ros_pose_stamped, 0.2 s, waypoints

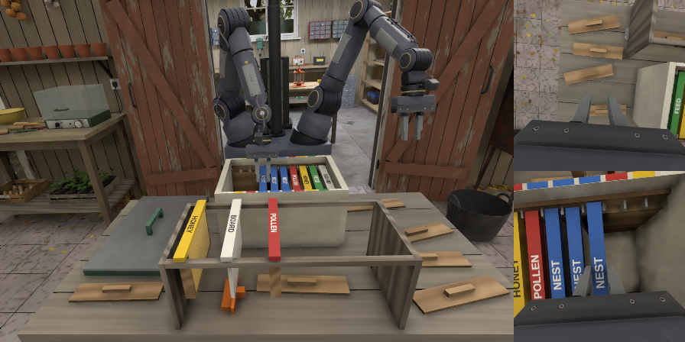R 374 -57 192, 34 0 -94, 0 -100 0, 24. L 406 409 342, 26 0 -97, 0 -100 0, 27. Base. Camera 1251 -23 639, -90 -6 -43, -4 100 -5
right_pose: {position: {x: 0.3736, y: -0.0571, z: 0.1922}, orientation: {x: 0.985, y: 0.002, z: 0.173, w: 0.000}}
right_gripper: {position: 0.0243}
left_pose: {position: {x: 0.4062, y: 0.4091, z: 0.3416}, orientation: {x: -0.991, y: -0.002, z: -0.131, w: 0.001}}
left_gripper: {position: 0.0273}
base: {forward: 0.0000, left: 0.0000, turn_left: 0.000}

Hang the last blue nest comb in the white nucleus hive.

right_pose: {position: {x: 0.3735, y: -0.0560, z: 0.1863}, orientation: {x: 0.985, y: 0.002, z: 0.174, w: 0.000}}
right_gripper: {position: 0.0000}
left_pose: {position: {x: 0.4063, y: 0.4099, z: 0.3415}, orientation: {x: -0.991, y: -0.002, z: -0.133, w: 0.001}}
base: {forward: 0.0005, left: 0.0000, turn_left: 0.000}
